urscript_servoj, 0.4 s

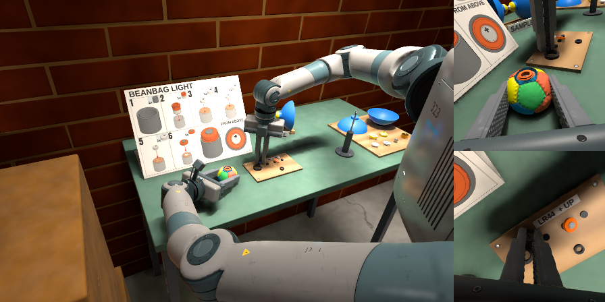R joints 31 79 -49 124 -108 81 -42, 413 -457 22, 0 0 -100, -100 9 0, 10. L joints 60 -9 -92 48 -34 51 -98, 511 -348 20, -40 -87 -31, -91 42 0, 56. Torso joints 792. Base. Camera 376 406 616, 16 -82 -55, -98 -20 2
servoj([0.5447, 1.3738, -0.8609, 2.1567, -1.8856, 1.4148, -0.7357]) # right
rq_move(234) # right
servoj([1.0415, -0.1548, -1.6015, 0.8352, -0.5972, 0.8867, -1.7144]) # left
rq_move(142) # left
set_torso([0.792])
set_base([0.000, 0.000, 0.0000])

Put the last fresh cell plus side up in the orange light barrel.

servoj([0.6297, 1.3400, -0.8151, 2.1788, -1.8208, 1.5391, -0.6545]) # right
rq_move(238) # right
servoj([1.0414, -0.1556, -1.6016, 0.8329, -0.5975, 0.8877, -1.7149]) # left
rq_move(146) # left
set_base([0.000, 0.000, -0.0003])
